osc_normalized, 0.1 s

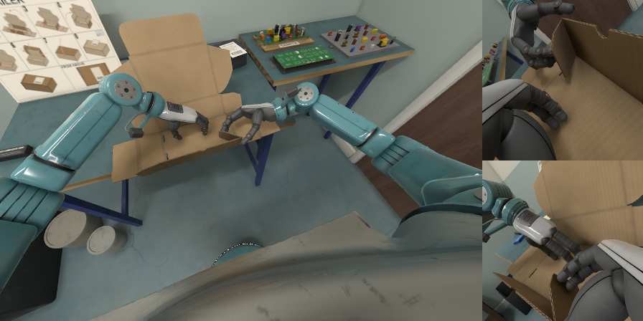R 480 -105 848, -50 80 -33, 87 47 -16, 63, tips 15 8 124, 21 87 126, 4 85 125. L 570 18 797, 7 -2 -100, 0 100 -2, 67, tips 12 -5 124, 21 -87 125, 4 -85 125. Base. Camera 185 -22 1220, 48 -17 -86, -33 -94 0

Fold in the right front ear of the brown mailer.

[-0.033, 0.025, -0.001, -0.003, 0.013, 0.009, -0.31, 0.000, 0.000, 0.000, 0.000, 0.000, 0.000, 0.000, 0.000, 0.000, 0.000, 0.000, 0.000, 0.000, 0.000, 0.000, -0.06, 0.000, 0.000, 0.000, 0.000, 0.000, 0.000, 0.000, 0.000, 0.000, 0.000, 0.000, 0.000]
